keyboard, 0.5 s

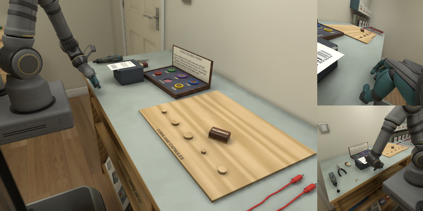R -257 439 930, 40 91 14, 35 -1 -94, 19, tips 13 17 90, 14 62 91, 5 37 62. Base. Camera 456, 0 50 87, 100 0 0

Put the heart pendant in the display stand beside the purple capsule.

B 0 135 0.0
